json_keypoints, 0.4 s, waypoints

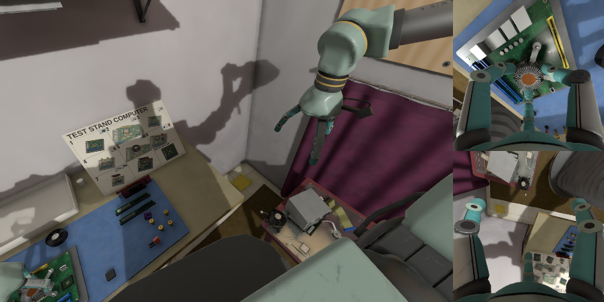R 340 -395 1146, 0 0 -100, 0 100 0, 142, tips 0 -82 147, 71 41 147, -71 41 147. L 391 415 851, 0 0 -100, 97 25 0, 50, tips 0 33 146, 28 -17 147, -29 -16 146. Base. Camera 98 -35 1473, 63 -30 -71, -43 -90 0
{"right": {"points": [340.2, -395.0, 1265.5, 340.1, -475.9, 1145.4, 339.9, -313.8, 1145.6], "thumb": [0.0, -81.8, 146.7], "index": [70.7, 40.8, 146.7], "middle": [-70.7, 40.8, 146.7]}, "left": {"points": [391.6, 414.3, 971.3, 425.3, 423.4, 851.3, 357.5, 405.7, 851.3], "thumb": [0.0, 33.0, 146.3], "index": [28.4, -16.6, 146.5], "middle": [-29.0, -16.1, 146.2]}, "base": [0.0, 0.0, 0.000]}

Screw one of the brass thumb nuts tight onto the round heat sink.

{"right": {"points": [340.5, -394.9, 1265.5, 340.3, -475.6, 1145.3, 340.2, -313.5, 1145.7]}, "left": {"points": [391.7, 414.7, 970.8, 431.6, 425.5, 850.7, 351.3, 404.6, 850.8], "thumb": [0.0, 39.0, 146.3], "index": [34.4, -19.6, 146.5], "middle": [-34.0, -19.1, 146.2]}}
